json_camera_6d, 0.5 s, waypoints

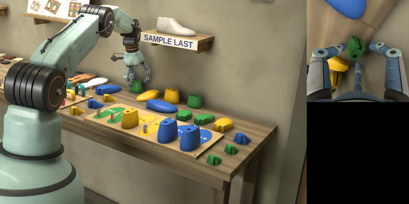R -77 -98 1666, 10 86 49, 59 -45 67, 64, tips 0 -40 147, 35 20 147, -35 20 147. Base. Camera 552, 3 -94 -35
{"arm": {"position": [-0.077, -0.098, 1.666], "rotation": [-0.798, -0.228, 0.557, 0.594, -0.450, 0.667], "gripper": 0.064, "thumb": [0.000, -0.040, 0.147], "index": [0.035, 0.020, 0.147], "middle": [-0.035, 0.020, 0.147]}, "base": [0.000, 0.000, 0.000]}

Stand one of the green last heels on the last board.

{"arm": {"position": [-0.078, -0.077, 1.674], "rotation": [-0.798, -0.228, 0.557, 0.594, -0.450, 0.666], "gripper": 0.065, "thumb": [0.000, -0.041, 0.147], "index": [0.035, 0.020, 0.147], "middle": [-0.035, 0.020, 0.147]}, "base": [0.000, 0.000, 0.000]}
